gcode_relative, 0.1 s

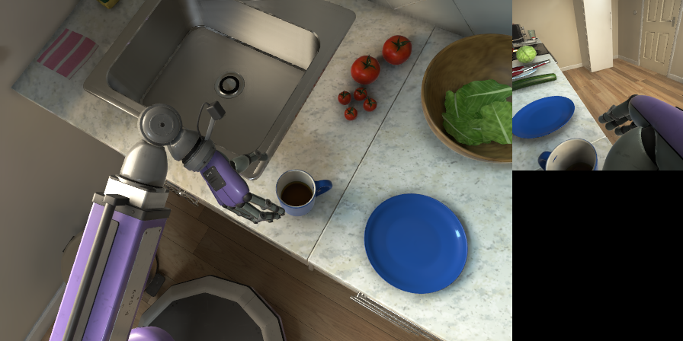R 332 -418 142, 1 -67 -74, -100 -2 0, 93, tips 15 -10 122, 21 103 119, 4 105 123, -13 105 119, -28 102 98. Camera 119 -431 858, 33 4 -94, -24 -96 -13

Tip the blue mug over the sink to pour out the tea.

G91 G1 X-2.4 Y-7.2 Z-12.7 A-2.2 B-0.1 C-1.0 S93.1
